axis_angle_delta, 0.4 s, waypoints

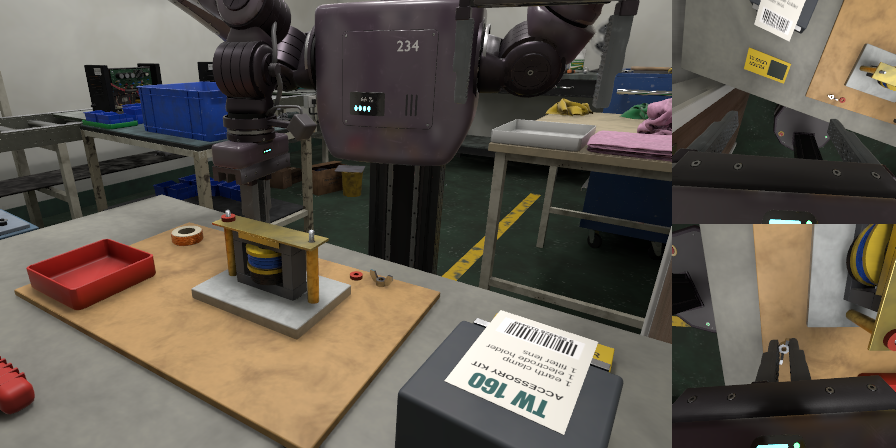R 391 -122 58, 0 0 -100, 99 -14 0, 11. L 451 210 251, 0 0 -100, 0 -100 0, 110. Base. Camera 916 186 288, -88 -32 -36, -34 94 -1

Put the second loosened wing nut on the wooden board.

right position: -1.1 -0.1 -3.5; rotation: -0.02 0.02 -1.00 4.2; gripper: 0.0
left position: 0.0 0.1 0.0; rotation: 0.05 -0.99 -0.16 0.1
base: 0.0 0.0 0.0
